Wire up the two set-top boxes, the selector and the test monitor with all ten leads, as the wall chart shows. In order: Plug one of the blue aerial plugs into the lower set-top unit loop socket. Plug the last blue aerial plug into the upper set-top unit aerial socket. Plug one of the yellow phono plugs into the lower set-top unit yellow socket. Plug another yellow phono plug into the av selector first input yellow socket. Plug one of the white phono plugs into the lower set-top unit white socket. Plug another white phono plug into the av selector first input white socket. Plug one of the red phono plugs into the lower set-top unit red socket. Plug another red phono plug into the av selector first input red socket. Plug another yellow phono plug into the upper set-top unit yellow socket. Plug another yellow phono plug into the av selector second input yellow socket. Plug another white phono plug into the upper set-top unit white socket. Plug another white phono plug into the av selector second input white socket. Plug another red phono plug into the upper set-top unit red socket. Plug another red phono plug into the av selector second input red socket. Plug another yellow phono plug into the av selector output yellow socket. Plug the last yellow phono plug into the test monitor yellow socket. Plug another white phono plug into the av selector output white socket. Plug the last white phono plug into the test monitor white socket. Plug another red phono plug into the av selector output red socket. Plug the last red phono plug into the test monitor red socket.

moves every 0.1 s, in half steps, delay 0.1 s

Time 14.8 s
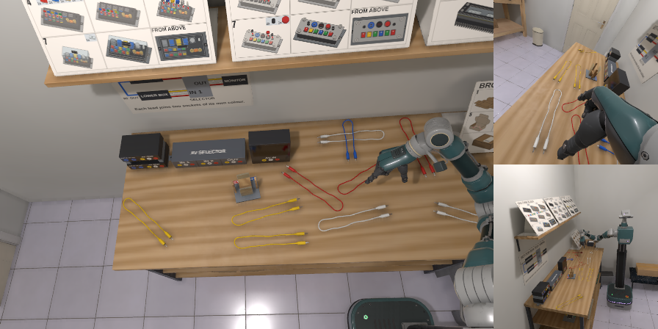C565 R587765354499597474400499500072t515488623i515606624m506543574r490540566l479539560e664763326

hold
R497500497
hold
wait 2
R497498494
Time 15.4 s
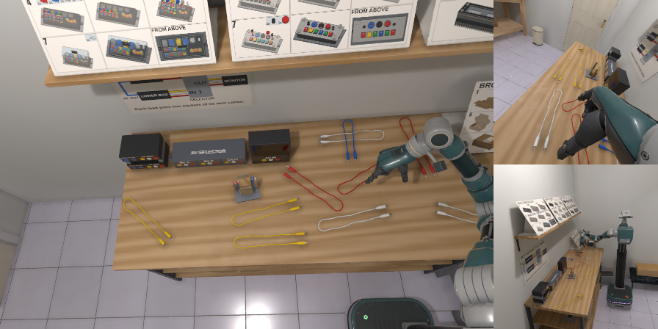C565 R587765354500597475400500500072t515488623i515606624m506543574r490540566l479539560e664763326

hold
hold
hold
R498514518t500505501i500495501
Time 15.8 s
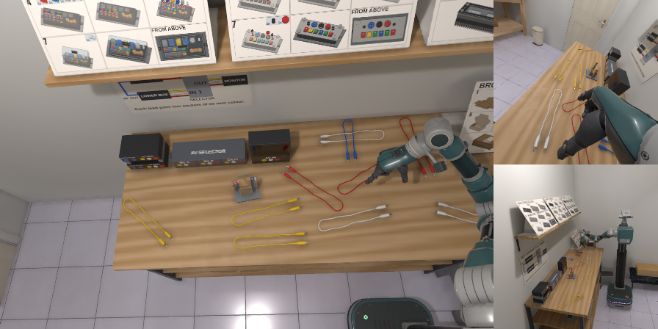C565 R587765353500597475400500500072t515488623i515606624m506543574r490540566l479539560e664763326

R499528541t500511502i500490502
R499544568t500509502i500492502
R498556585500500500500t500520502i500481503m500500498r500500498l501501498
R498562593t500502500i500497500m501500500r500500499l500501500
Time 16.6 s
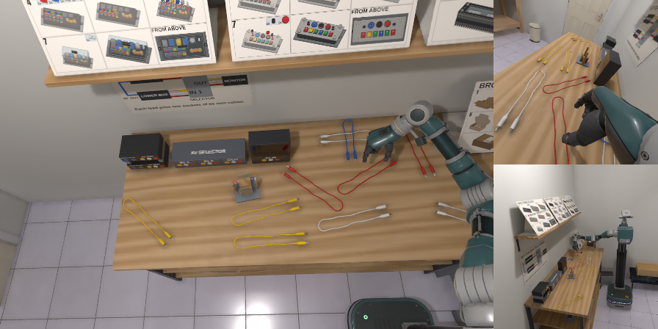C565 R587787388500596473400500499031t516515626i516578627m506543572r490540564l479539558e652759336

R498560593t499484498i499516498m500500502r500500502l500500502
R497552583
R499542568m500500502
R500528548
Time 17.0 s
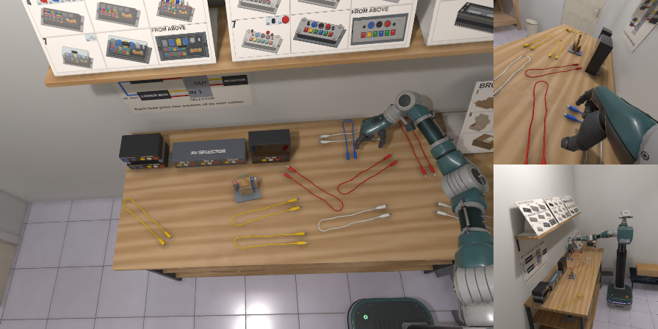C565 R587799406500596473400500499053t515500624i515593626m506543574r490540566l478539560e636752345

R501516531
R501506513i500501500
hold
hold
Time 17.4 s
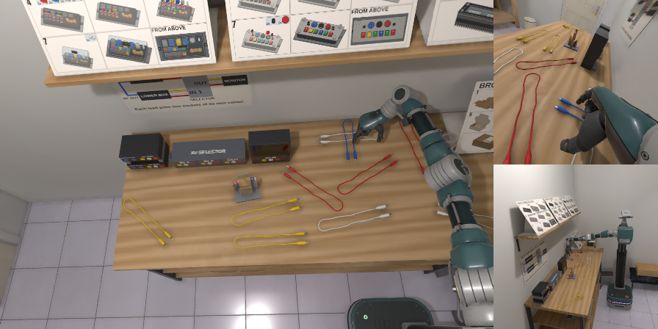C565 R587802412500596473400500499055t515499624i515594625m506543574r490540566l478539560e626747348

hold
hold
hold
R498508483500500492500
R497520473501498483500
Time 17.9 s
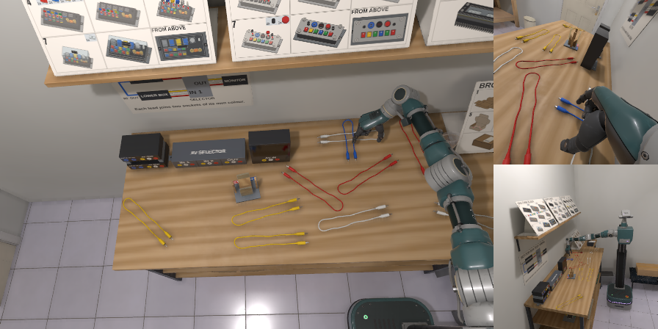C565 R587802412501596474400501500055t515499624i515595625m506543574r490540566l478539560e627748348

R497530470501498480500
R496534474501498480500
R497532481
R498524489500498494500
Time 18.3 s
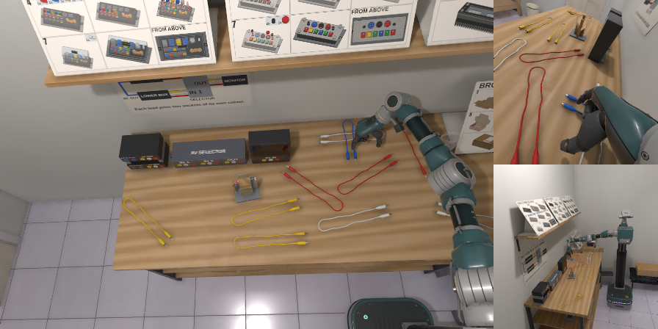C565 R586809407515596474401515498055t515499624i515595625m506543574r490540566l478539560e630751346

R495512494
R488500495
R481498493
R475498493
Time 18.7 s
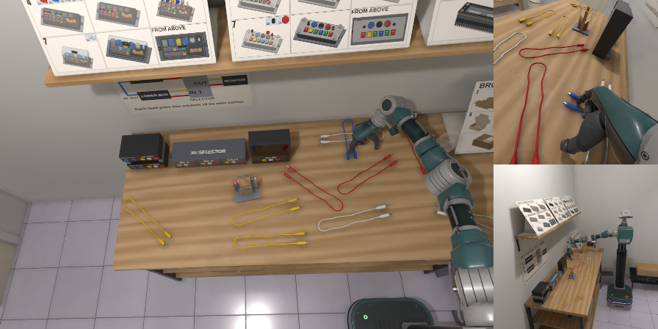C565 R584811407516595474401516497055t515499624i515595625m506543574r490540566l478539560e627752347

R472498493
R472496493
R478496493
R483496493t500504500i500498500
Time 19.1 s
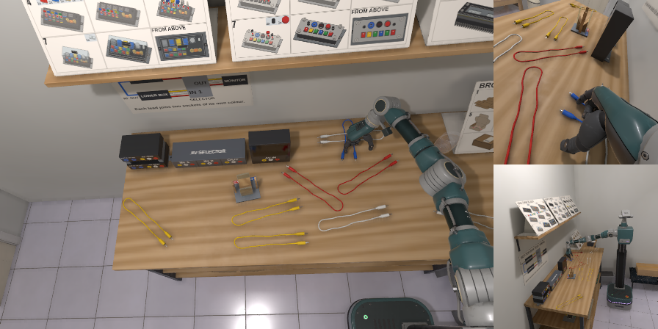C565 R578811407516595474401516497055t515499624i515594625m506543574r490540566l478539560e622751347

R492498491500500503500t500507497i500492494
R499500490501500504500t501511491i500489488
R503504489501500507500t501513483i501488483
R508506488500500508500t501510486i501490488
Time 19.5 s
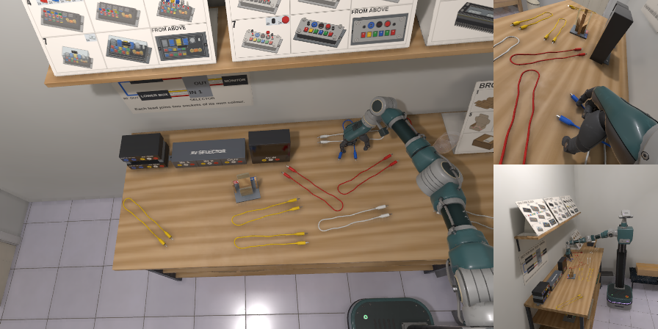C565 R576812406514596475401514497039t515509618i515583617m506543574r490540566l478539560e623752347

R506504489500500508500t501510491i502490494
R506504489500500508500t501510497i502490499e507504496
R506504489500500508500t501511499i501495500e507504496
R509504489500500508500i500495500e507506496
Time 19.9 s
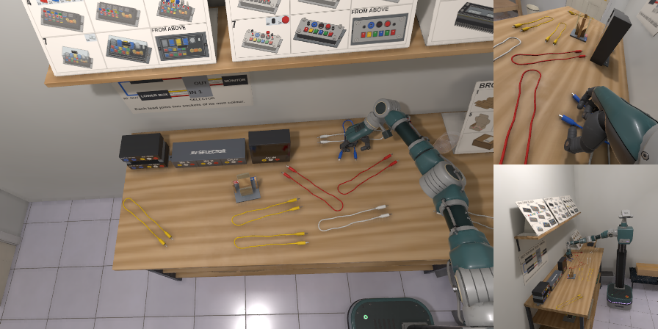C565 R577813405508596474400508497019t517523607i517570608m506543574r490540566l478539560e626754346

R506504489500500508500t499497500i500498499l501500499e503508495
R506504489501500507500t500503498i501490496m500500497r500500498l501500498
R505504490501500507500t500499500i500498500m499500500r499500500l501500500
R503504492500500506500t501502500m500500501l500500501
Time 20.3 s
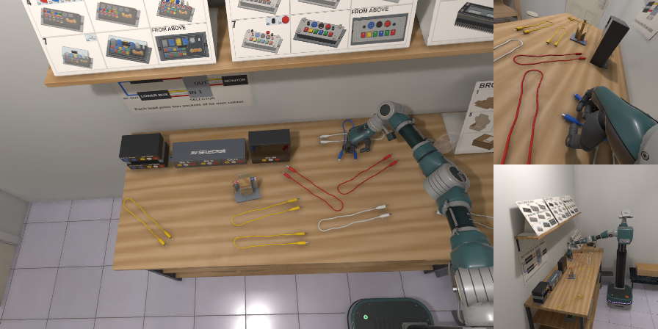C565 R578814404503597474400502497011t517527606i518563606m506543573r490540565l479539559e629756345

R502502493t500504499i500497500m500500501r500501500l499500500
R502500493t500501500i500501500r501500500l500500501
R502500493i500502501l501500500
R500502494m500500501l501500500
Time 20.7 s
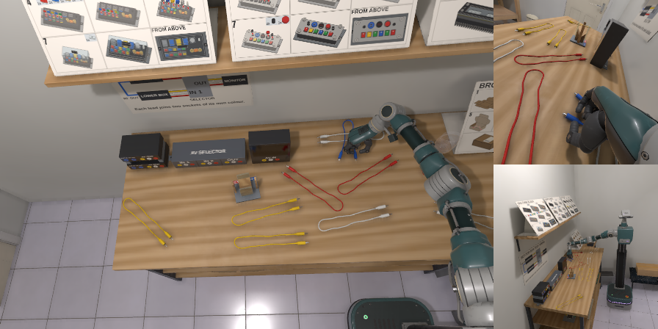C565 R579815404501597474400500497009t517529606i518563607m506543574r490540566l478539560e629757344

R500502494
Rr499500500
R502500496
hold
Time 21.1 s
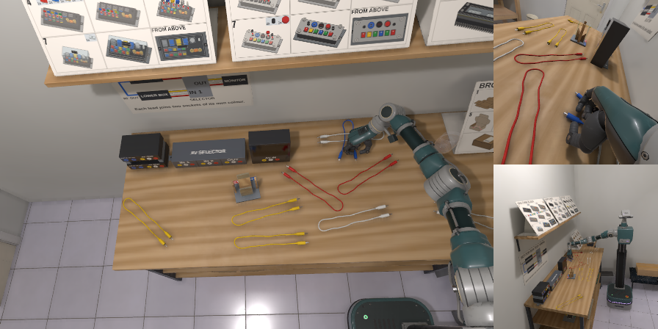C565 R579816404501597474400500497011t517528606i518566608m506543575r490540566l479539559e629757344

R500500494
hold
hold
hold
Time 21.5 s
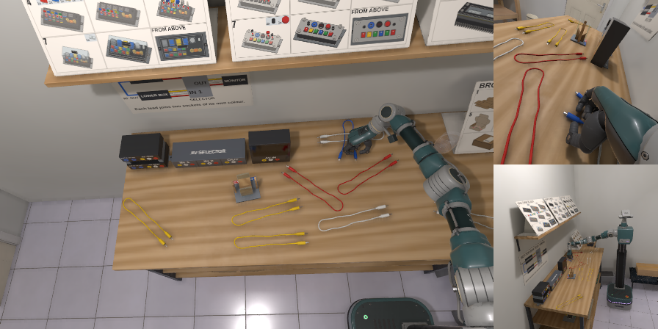C565 R579816404501597474400500497011t517528606i518566608m506543575r490540566l479539559e629757344

hold
hold
R503496492
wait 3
R502498496500502500500
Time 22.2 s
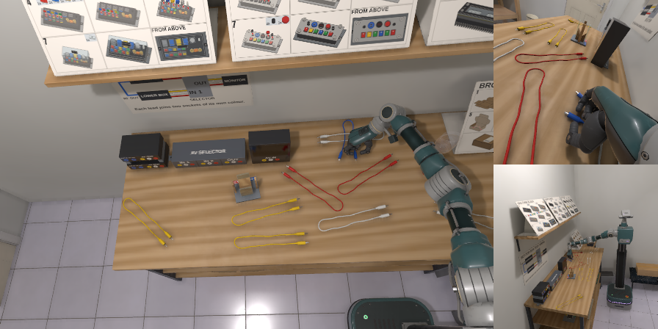C565 R579816404501597474400500497011t517528606i518566608m506543575r490540566l479539559e630758344

R502502496501504501500
R502506496501506501500
R500508494500506500500
R500508494
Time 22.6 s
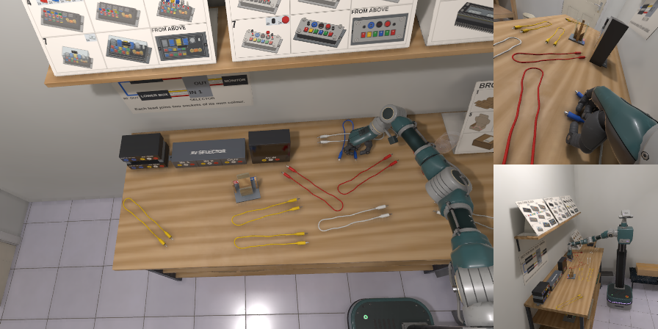C565 R579817404499597474400500501011t517528606i518566608m506543575r490540566l479539559e631759343

R500508494
R502508496
R502508496
R499508496
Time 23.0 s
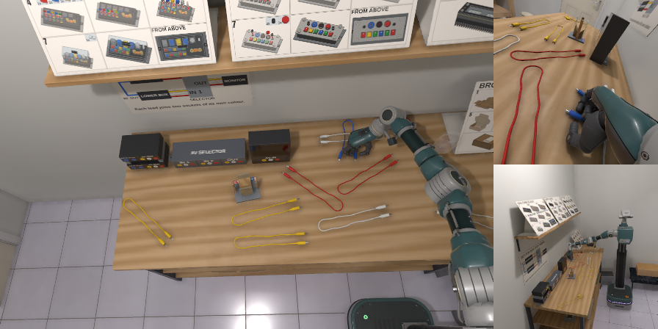C565 R579820404499597474400500501011t517528606i518566608m506543575r490540566l479539559e630759343

R500508494
R502496496
Rt500500501
R500498494
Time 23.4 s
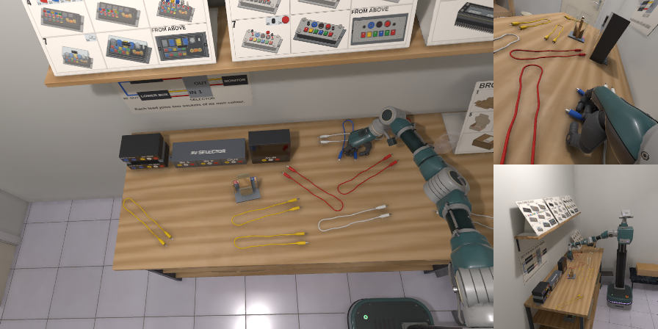C565 R579820404499597474400500501011t517528606i518566608m506543575r490540566l479539559e629759343

hold
hold
hold
Rt500504500i500496500
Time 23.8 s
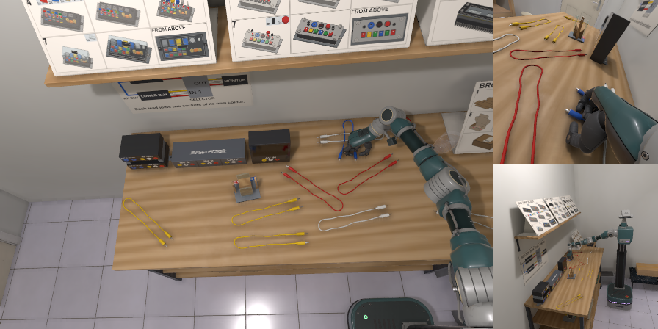C565 R579820404499597474400500501011t517528606i518566608m506543575r490540566l479539559e629759343

R500500494t500505500i500495500
Ri500495500
Ri501495500
Ri501495500
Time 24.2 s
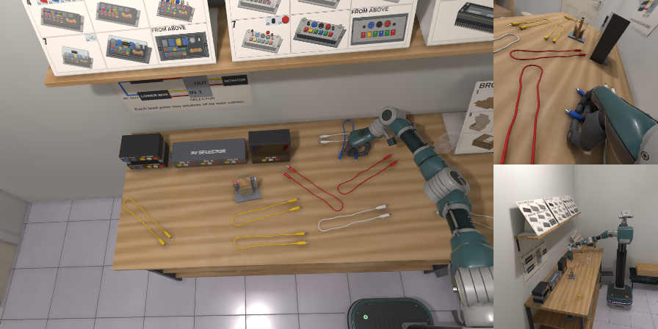C565 R579820404499597474400500501004t517533606i518561608m506543575r490540566l479539559e629759343

Rt500502500i501495500
Rt500503500i500495500
Rt500502498i500496498m500500499
Rt501511494i502489493m500500497r500501498l500500498
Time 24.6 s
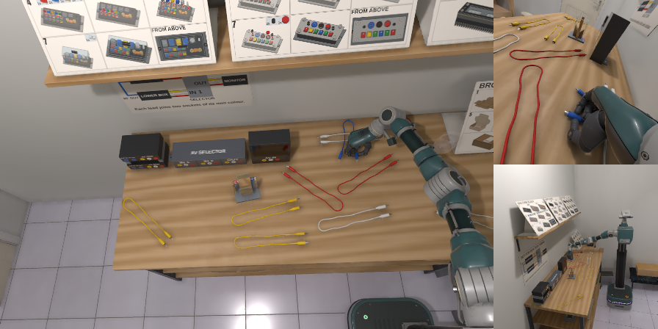C565 R579820404499597474400500501001t517534607i518557609m506543574r490540566l479539559e629759343

Rt502518488i504483487r500500497
Rt503519489i504483488m500500497l501500497
Rt502516492i503485492m500500497r500500497
Rt502511496i502489495m500500497r500500497l501501498
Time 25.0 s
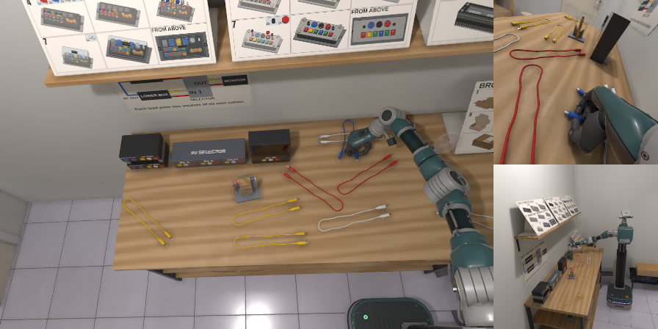C565 R579820404499597474400500501000t517535605i519555607m506543570r490540563l479539556e629760343

Rt502509496i502491496m500500497l500500498
Rm500500497r500500497l500500498
Rm500500497l500500498
Rt501510495i500490494m500500497r500501497l500501498
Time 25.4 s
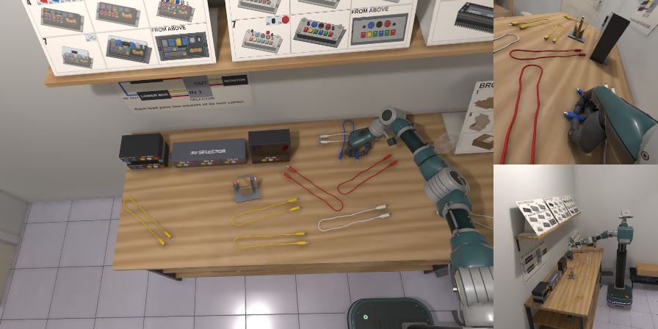C565 R579820404499597474400500501000t518535606i521556608m506543567r490540559l479540554e629759343

R500496494t501512494i500488493m500500497l500501498
R500486494t501509496i501491495r500501498l500501498
R500472494499502501500t501506497i501493496m500501498r500501498
R502450490497504500500i499494496l500501499
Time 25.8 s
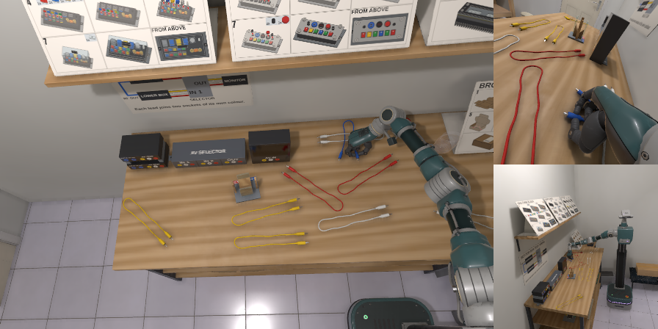C565 R579817404499597474400500502000t517535606i519556608m506544563r490541557l478541551e631759343

R501436483494506500500i501494497m500501499r500501499
R500430470490514501500t501506497i501494497r500502499
R502432460483520502500
R505430452479524503500t501508496i501492495
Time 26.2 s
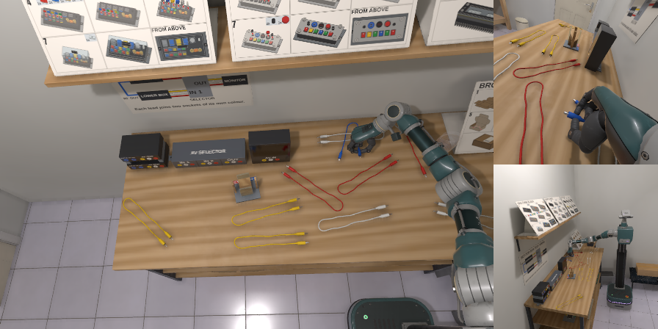C565 R579803398496594467401499511001t517535606i519556608m506545562r490543556l478542551e641759341

R503428449476526503500t502509496i502491495
R503426446474528504500t502510495i502490494
R502424445476530506500t502511494i502489493e542512475
R502424445475530509500t502512494e543512473
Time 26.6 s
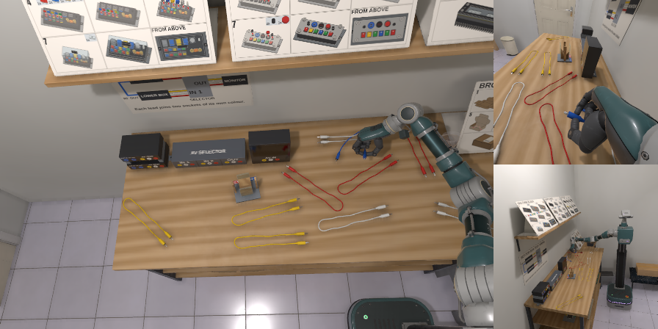C565 R580788387484587454405500532000t518535606i520555608m506545562r490543555l478542551e651763335

R502420445475530509500i501489493
R503416446475530511500
R501412448475532511500
R501408450475532514500
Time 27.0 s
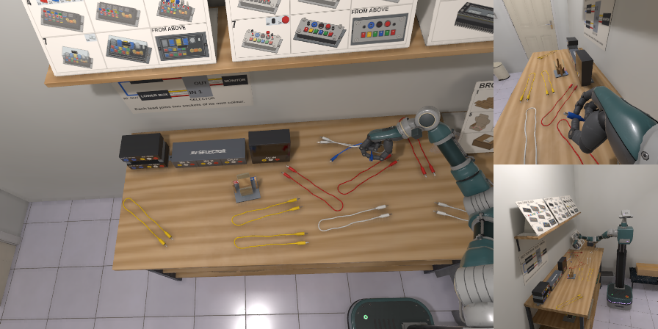C565 R580769375466577445415500552000t517535606i519555607m506545562r490543555l478542551e660766328

R501404453476532516500
R502398458478532517500t503511494i502490494
R502394460478532517500t503512494i502489494e521500484
R501390465479532519500t502510495i500490494e518494490
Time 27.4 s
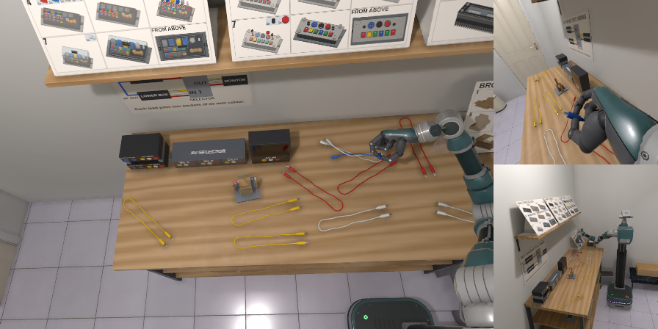C565 R580748366444562445430500571000t518535606i522555608m506545562r490543555l478542551e664768323

R500386467480532520500t502511495
R500382473482534522500t502508496i501493496
R500380476485534522500t502509496i500491495e494490514
R498378477486532523500t502508496i499492496e476492527
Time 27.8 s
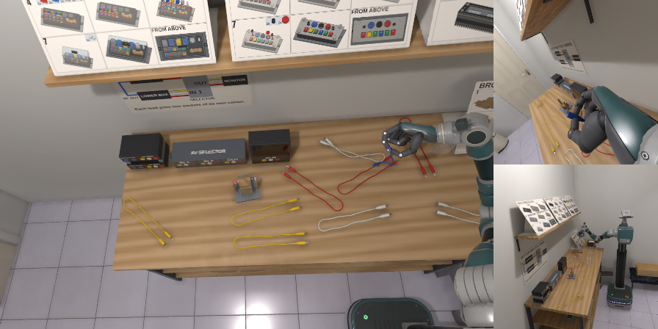C565 R579722361423545455449500586000t518535606i520555608m506545562r490543555l478542551e666765323

R498382480486530523500t502509495i500491495e474484531
R498394483489528521500t502511494i501490494e483476529
R498414483493522517500e476480530
R498438486496516514500t501510496i502491495e466492528
